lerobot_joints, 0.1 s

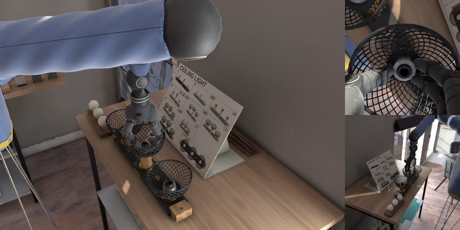R joints 106 43 -125 130 -64 -6 -153, 560 -223 133, 0 0 -100, 82 -57 0, 32, tips 0 -26 177, 15 29 178, -15 27 178. Torso joints 829. Base. Camera 179 -1085 877, 42 72 -55, 86 -51 -2
{"j1.pos": 106.1, "j2.pos": 42.9, "j3.pos": -125.2, "j4.pos": 129.9, "j5.pos": -64.2, "j6.pos": -6.2, "j7.pos": -153.0, "grip.pos": 21, "thumb_x.pos": 0.0, "thumb_y.pos": -26.2, "thumb_z.pos": 176.6, "index_x.pos": 15.2, "index_y.pos": 29.3, "index_z.pos": 178.1, "middle_x.pos": -15.2, "middle_y.pos": 26.9, "middle_z.pos": 178.2, "t1.pos": 828.8, "forward.pos": 0.0, "left.pos": 0.0, "turn_left.pos": 0.0}

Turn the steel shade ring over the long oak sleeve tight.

{"j1.pos": 105.7, "j2.pos": 43.0, "j3.pos": -124.3, "j4.pos": 129.9, "j5.pos": -64.9, "j6.pos": -6.1, "j7.pos": -133.9, "grip.pos": 11, "thumb_x.pos": 0.0, "thumb_y.pos": -15.2, "thumb_z.pos": 172.6, "index_x.pos": 15.2, "index_y.pos": 20.3, "index_z.pos": 175.1, "middle_x.pos": -15.2, "middle_y.pos": 17.2, "middle_z.pos": 175.4, "t1.pos": 828.0, "forward.pos": 0.0, "left.pos": 0.0, "turn_left.pos": 0.0}
